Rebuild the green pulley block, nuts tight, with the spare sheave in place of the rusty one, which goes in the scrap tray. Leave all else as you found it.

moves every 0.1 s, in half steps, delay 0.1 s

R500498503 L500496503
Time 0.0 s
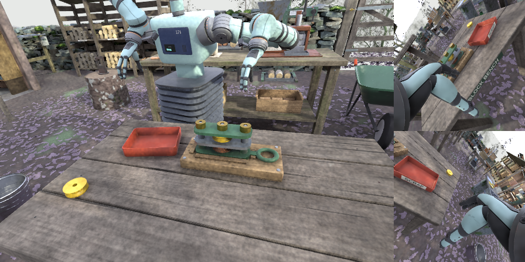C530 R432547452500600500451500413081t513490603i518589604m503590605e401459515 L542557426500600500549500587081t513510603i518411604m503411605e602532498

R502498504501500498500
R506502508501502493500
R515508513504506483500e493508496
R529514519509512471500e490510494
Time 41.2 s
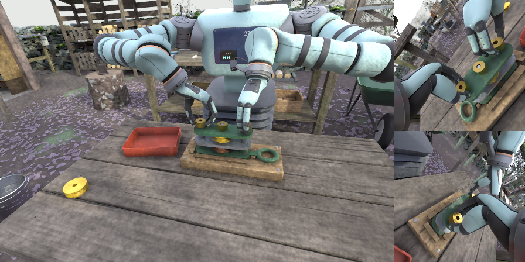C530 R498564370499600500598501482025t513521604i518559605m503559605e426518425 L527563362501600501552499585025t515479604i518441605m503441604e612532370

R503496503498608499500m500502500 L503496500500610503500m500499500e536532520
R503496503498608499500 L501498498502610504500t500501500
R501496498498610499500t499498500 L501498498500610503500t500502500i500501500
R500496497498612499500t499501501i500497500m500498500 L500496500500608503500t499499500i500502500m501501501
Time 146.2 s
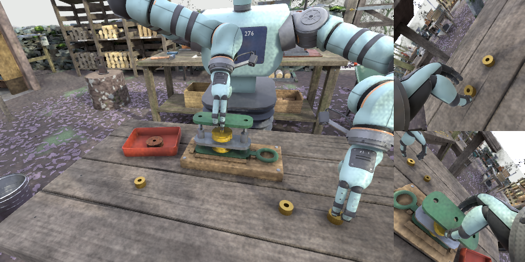C530 R513560366500600500472500404054t513506605i518571605m504572605e453488410 L563583315500600500555500584039t513487604i518435605m503434605e634537380

hold
hold
hold
R499496504
hold
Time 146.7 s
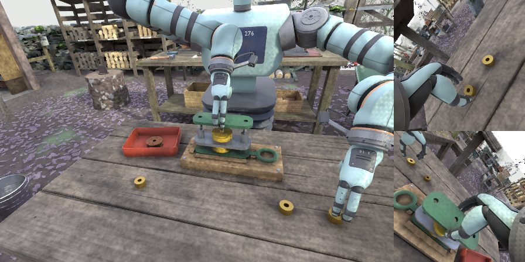C530 R513560366500600500472500404054t513506605i518571605m504572605e453489410 L563583315500600500555500584039t513487604i518435605m503434605e634537380

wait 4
R496498502 L496496502
hold
R497496503 L497496503
hold
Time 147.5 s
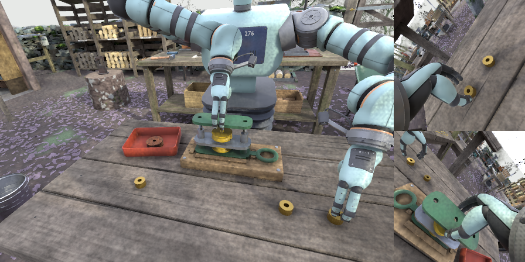C530 R512560366500600500472500404054t513506605i518571605m504572605e452489410 L563583314500600500555500584039t513487604i518435605m503434605e634537380

hold
R499498504498500499500 L499506502
R499500502497502497500 L500518500500502500500t500497500i500502500m500502500
R499502502 L500524500m500501500
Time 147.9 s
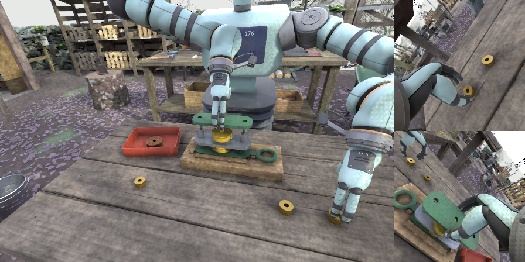C530 R512561366501600500472500404054t513506605i518571605m504572605e452489410 L563584314500600500555500584039t513487604i518435605m503434605e634537380

R499504502498502499500 L500526500t501490499i500506500m500503500
R499504504 L500522503t500499500i500501500m500500501
R499506504498500499500 L500514503t500493499i500504500m500503500
R500508503 L499506502t499501500i500501500m500502500
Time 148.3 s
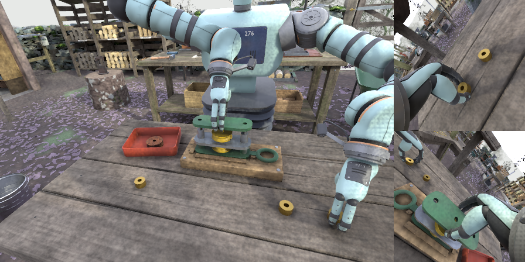C530 R512562366502600499470499405054t513506605i518571605m504572605e452490410 L563590314500600501555500583031t513481604i518439605m503436605e633540381

R499510502 L497500503t500497501i500504501m500505500
R497512503 L499496504498498499500t500498501i500504500m500505500
R497510503 Li500505500m500505500
R499508502 Lt500499500i500503500m500501500
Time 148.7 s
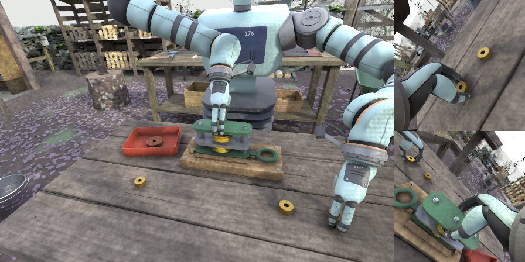C530 R512566366502600498471499404054t513506605i518571605m504572605e452492409 L563591314500600500555500584025t513479605i518442606m504441605e633541381

R500506503 Lt500491498i500506499m500502499
R499504504 Lt501485495i499509497m500503498
Lt501484495i499510497m500504498
Lt502484496i499511497m500506499
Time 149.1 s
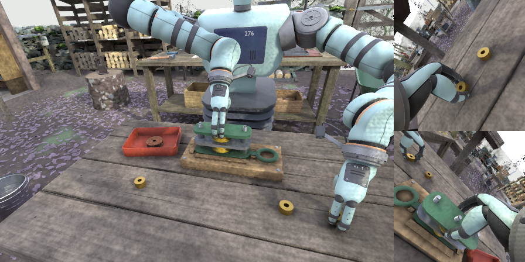C530 R512568366502600498470499404054t513506605i518571605m504572605e452494409 L563591314500600500555500584021t513477604i518444605m503442605e633541381

Lt502485496i500512497m500506499
hold
Lt502484495
Lt501486496i499510497
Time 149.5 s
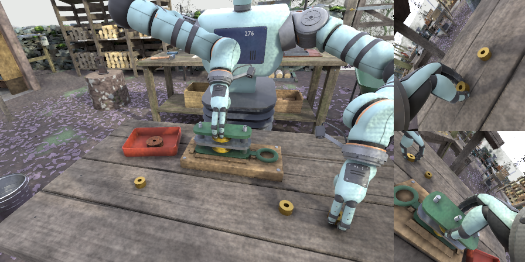C530 R512568366502600498470499404054t513506605i518571605m504572605e452494409 L563591314500600500555500584020t513477604i519444605m503443605e633541381

Lt501487496m501504498
R499498502t501518499i499488499m500493499 Lt501488497i499509498m501503499
Rt500506500i500496500m500498500 Lt501489497
R499500504t500499500i500501500m500501500 Li499508498
Rt500499500i500502500m500502500 L499486502
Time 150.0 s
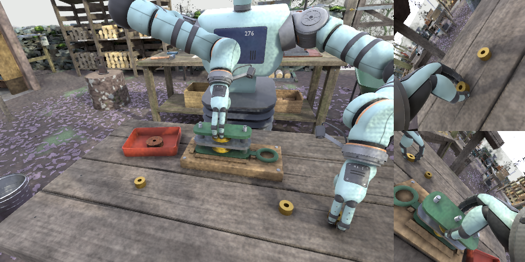C530 R512568366502600498470499404054t513505605i518571605m504572605e452494408 L563591314500600500555500584021t513477604i518444606m504443605e633541381

R499496502t500499500i500502500m500502500 L499472502
R499486502t500498500i500502500m500503500 L497458503
R497472503t500495500i500505500m500505500 L497446503t502489497
R497458503t500496500i500505500m500505500 L495426506
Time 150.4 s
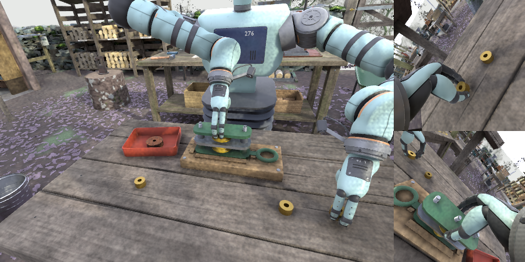C530 R512567366502600498470499404059t513503604i518574605m503574605e452493409 L563586314500600500555500584021t513477604i518444606m504443605e633539380

R493452502500496500500 L491412511500498500500
R474462494500484500500 L484404518500494500500
R452476486500474500500t500503500i500498500m500497500 L475406526500490500500
R440486481500468500500t500509500i500492500m500491500 L462418539500484500500
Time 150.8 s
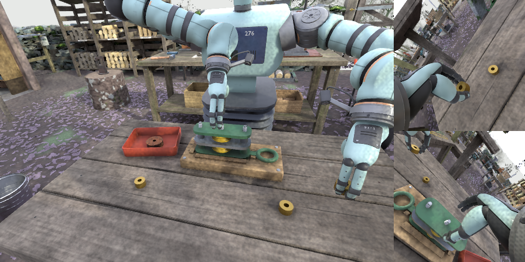C530 R510558365502600499476499403068t513499604i518579605m503579605e448489412 L562569316500600500553500585021t513477604i518444606m504443605e634530378

R439492480500466500500t500512500i500489500m500488500 L448436553500478500500
R439494480499464502500t500512500i500489500m500490500 L439462563500474500500
R439496480499464502500t500506500i500497500m500499500 L433484569502470501500
R439498480499466502500t501500500i500499500m500498500 L432494571502468501500
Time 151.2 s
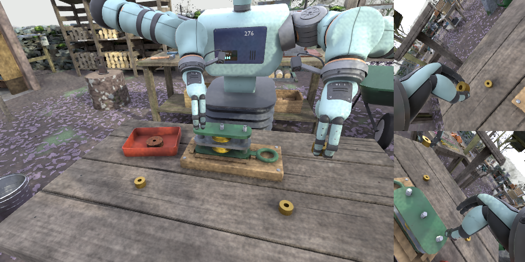C530 R497557360502600499502499400047t513509605i518569606m503569606e433494421 L551556327500600499539501592021t513477604i518444606m504443605e629522375

R440498481500464500500t500499500i500499500 L431496572500470500500
R440496481502464501500t500508499i500493499m500495499 L429496571500470500500
R442496479499464502500t500502500i500498500m500498500 L428496573502468501500
R442498479499464502500t500506500i500496500m500497500 L429496574502468501500
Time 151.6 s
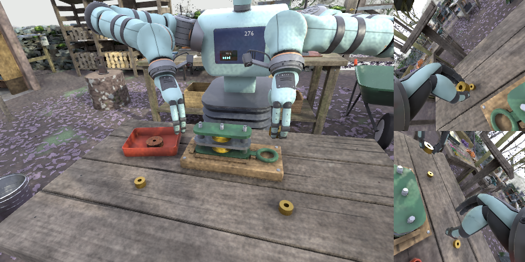C530 R483557355501600500528500404043t513511604i518566605m504567605e425498430 L536555342500600499516501599021t513477604i518444606m504443605e614518369

R440498481499464502500t500498500i500502500m500501500 L432496574500470500500
R442498479499464502500t500499500 L435498571500470500500
R442504479499464502500m500501500 L439500563502470501500
R443518481499464502500 L450504552502476501500
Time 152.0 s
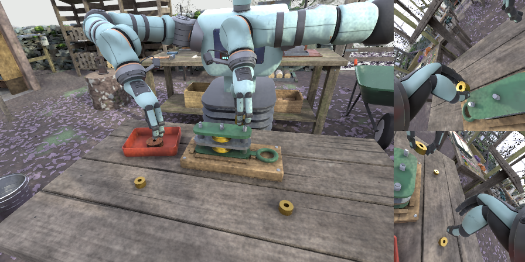C530 R470557350501600500553499415039t513514604i518564605m504565605e421503433 L520555358501600499493501600021t513477604i518444606m504443605e592508367

R447534482500468503500 L466510540502484501500
R463560485500476503500 L485510521502492501500e469490508
R481580492497486503500 L498510506e493496502
R494578498497494503500 L504506501
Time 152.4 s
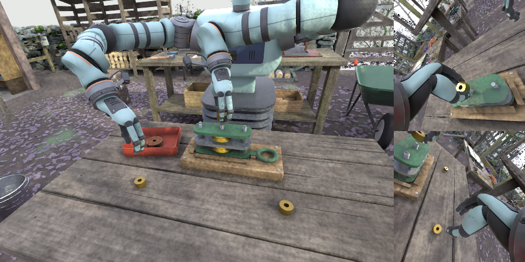C530 R458566346501600501571500430040t513513604i518565605m504566605e422514430 L512558366501600500479500598021t513477604i518444606m504443605e578501370

R500566503499498502500e509536489 L504502501
R502546504
R503526503
R502510501 L503498503
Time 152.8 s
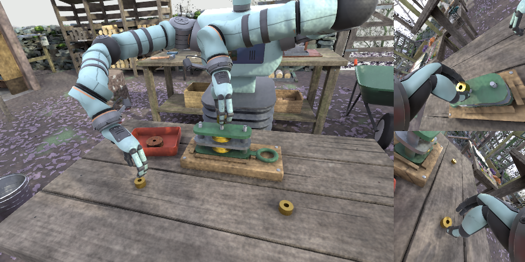C530 R457581345500600500573500432040t513513604i518565605m503566605e423522429 L512559366500600500479500598021t513477604i518444606m504443605e578501370

R502500501
L502498501
Lt500489497m500503499
hold
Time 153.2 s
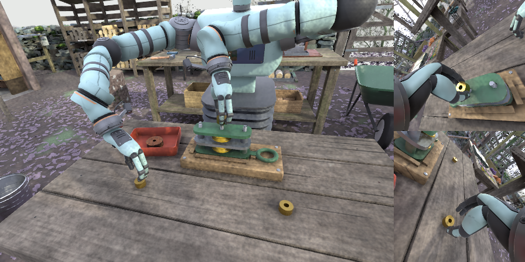C530 R457583345500600500573500432040t513513604i518565605m504566605e423523429 L512560366500600500479500598021t513477604i518444606m504443605e578501370

hold
hold
hold
R504496501
R507496501 L507496501
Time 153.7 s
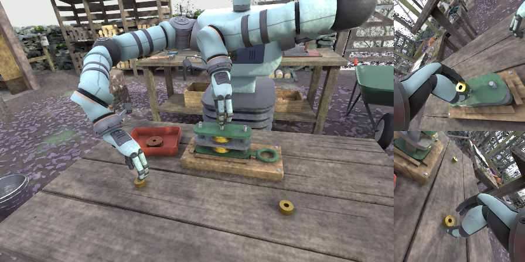C530 R457583345500600500573500432040t513513604i518565605m504566605e423523429 L512560366500600500480500598021t512477604i518444606m504443605e578501370

hold
hold
hold
L502500501497500500500
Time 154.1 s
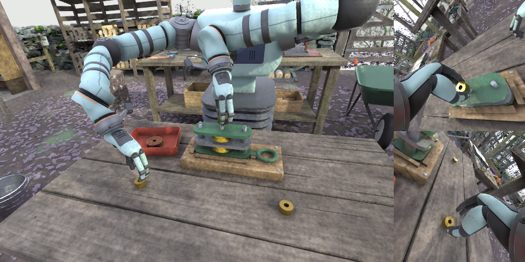C530 R457583345500600500573500432040t513513604i518565605m504566605e423523429 L512560366500600500480500598021t512477604i518444606m504443605e578501370

L502502501494500500500
L502506501
L502508501
L503508503
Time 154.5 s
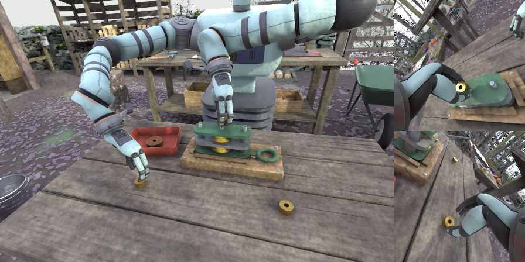C530 R457583345500600500573500432040t513513604i518565605m503566605e423523429 L512561366500600498480502598021t512477604i518444606m504443605e577502370

L503512503t503489497i499509497m500504499
Lt503488497i499510497
L503502500t502486496i499511496m500505498
Lt501485496
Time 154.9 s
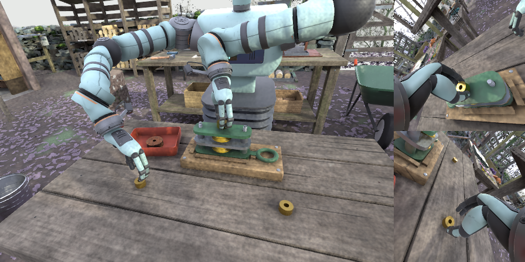C530 R457583345500600500573500432040t513513604i518565605m504566605e424523429 L512563366500600498480502598021t514477604i518444605m503443605e577503370

hold
L504498501500504500500t501483495i499512496
L503498503500522500500t501482494
L505498504500546500500
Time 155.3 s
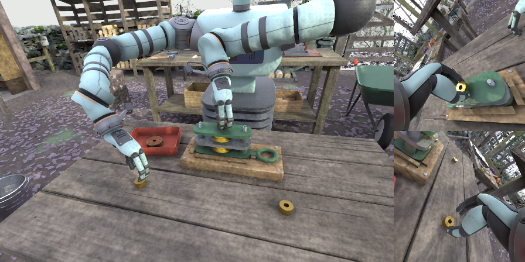C530 R457583345500600500573500432040t513513604i518565605m503566605e423523429 L512563366500600498483502599020t514477604i518445605m503444604e578504369

L505498504500574500500i500513496
L506498502500596500500
L507498504500608500500t500482495i500514496m501505499
L506498502499610502500
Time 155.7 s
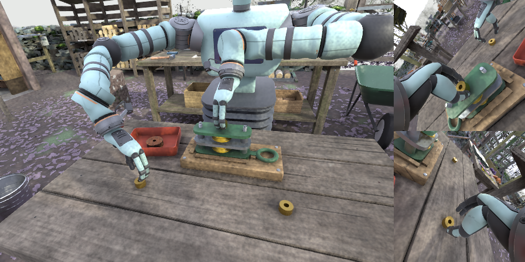C530 R457583345500600500573500432040t513513604i518565605m504566605e423523429 L512563366500600499542501591020t514476604i519444605m503443605e592516367

L506500502500610503500t499483495
L506500502502610501500t499485495e556540514
L506498500500610500500t500487496i498512496
L506500500500610503500t500489497i498511497m500505498
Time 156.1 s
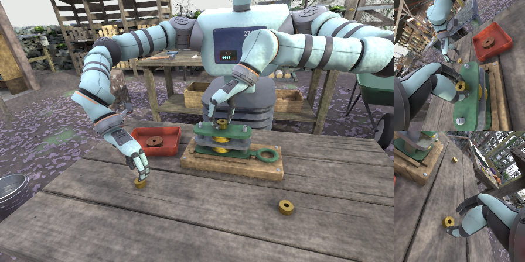C530 R457583345500600500573500432040t513513604i518565605m504566605e423523429 L513563366499600500596501529020t513475604i519443606m504442605e608527369

L506500500502610501500t501490497
L506498500502610501500i499511497e449520496
L504498498502610501500i499512496
L503498500502606501500t501488496i499513496m501506498
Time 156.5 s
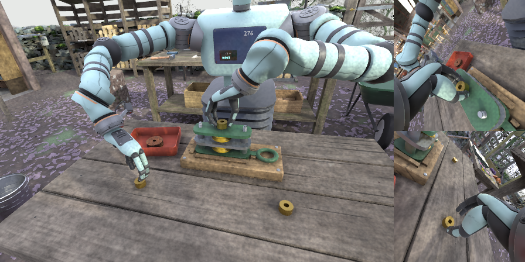C530 R457583345500600500573500432040t513513604i518565605m504566605e423523429 L513563366499600501586502449020t513476604i518443606m503442605e604531369

L504498501500586500500t501486496i499514496m501507498
L504498501500556500500t501488497i499511497m500505499
L503498503498510499500t501496499i500503499m500502499
L503498503498464499500t501500500i500499500m500499500
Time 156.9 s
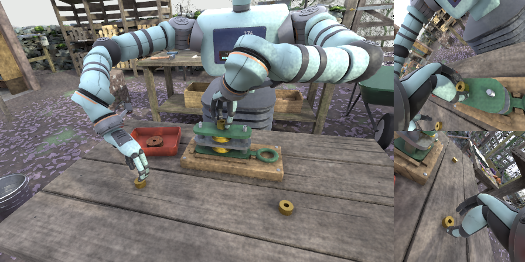C530 R457583345500600500573500432040t513513604i518565605m504566605e423523429 L513563366499600502547502412021t512477604i518444605m503443605e590529368

L503498503498426499500t501501500i500498500m500498500
L503498503500400500500t501501500i500497500m500497500
L502498501499390502500t501502500i500497500m500497500
L500496503499390502500t500503500i500497500m500497500
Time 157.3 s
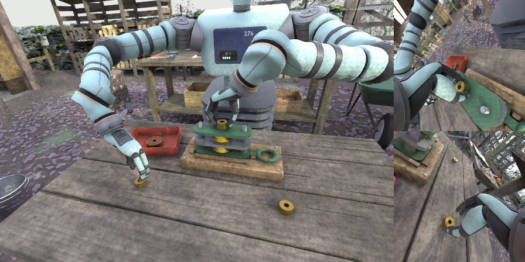C530 R457583345500600500573500432040t513513604i518565605m503566605e423523429 L513564366500600500589500454025t513478604i518440605m503439605e601531368

L499496504500390503500i500498500m500498500e536478501
L497496503502392501500m500499500
L499496502500392500500t500502500m500501500
L499496502500390500500t500502500
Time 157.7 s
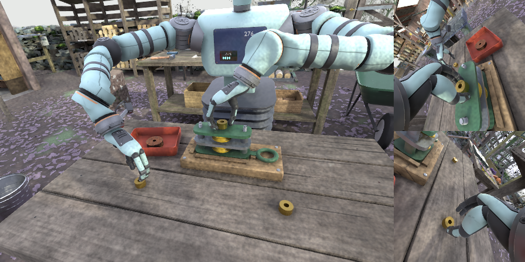C530 R457583345500600500573500432040t513513604i518565605m503566605e423523429 L513564366500600500594500535030t513480604i518438605m503437605e609525368

L497494503499390502500t500502500
L499494502500390500500t500498500i500503500m500502500
L500496500500390500500m500501500
L500496500498394499500t501490498i499507498m500503499
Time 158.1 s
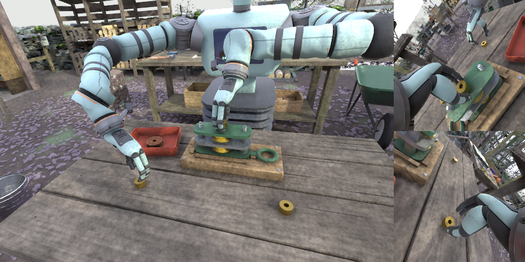C530 R457583345500600500573500432040t513513604i518565605m504566605e423523429 L513563366500600500537500593030t513481604i518439605m503439605e596516366

L502496501498414499500t500497500i500504500m500504500
L502496501500444500500t500501500i500503500
L502496501501490498500i500498501m500504501e490502502
L504496501501534498500t502491499i499504499m500501500
